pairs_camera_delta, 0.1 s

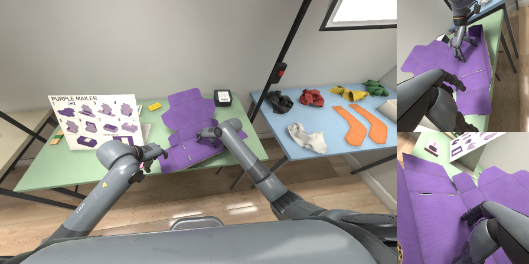R 47 64 768, -2 59 80, -89 -37 25, 90, tips 12 -7 123, 28 99 126, 6 100 124, -18 103 121. L -184 134 582, -10 63 77, -59 59 -55, 49, tips 17 -2 124, 28 -91 125, 6 -44 75, -13 -40 67. Base. Head -4 52. Camera 661, 0 -62 -79

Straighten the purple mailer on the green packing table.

R: position x=+0 y=+8 z=+6 rotation rx=-0.8 ry=+1.0 rz=+1.3 grip=+2 thumb thumb_x=+5 thumb_y=+0 thumb_z=+0 index index_x=+0 index_y=+2 index_z=+0 middle middle_x=+0 middle_y=+2 middle_z=+0 ring ring_x=+0 ring_y=+0 ring_z=+0 | L: position x=+0 y=-1 z=+2 rotation rx=-0.1 ry=+0.0 rz=+0.0 grip=-1 thumb thumb_x=+0 thumb_y=+0 thumb_z=+0 index index_x=+0 index_y=+0 index_z=+0 middle middle_x=+0 middle_y=+0 middle_z=-1 ring ring_x=+0 ring_y=+0 ring_z=+0 | base forward=+0 left=+0 turn_left=+0.0
